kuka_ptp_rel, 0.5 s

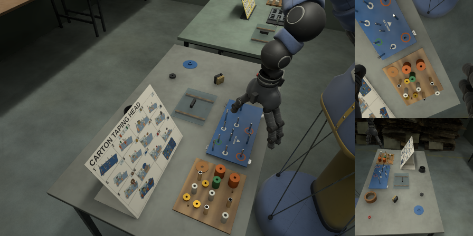R joints 133 3 -109 113 -57 33 73, 548 182 290, -1 0 -100, -63 77 1, 152, tips 0 -91 177, 15 89 178, -15 89 178. Torso joints 648. Base. Camera 760 756 903, 5 -69 -73, -100 -8 0

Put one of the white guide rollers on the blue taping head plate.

PTP_REL {A1 0.05, A2 -6.69, A3 -2.37, A4 -12.69, A5 -0.39, A6 4.78, A7 -5.65}
GRIP(118.0)
SET_thumb({thumb_x 0.0, thumb_y 14.2, thumb_z 0.3})
SET_index({index_x 0.0, index_y -19.1, index_z 0.3})
SET_middle({middle_x 0.0, middle_y -19.2, middle_z 0.3})
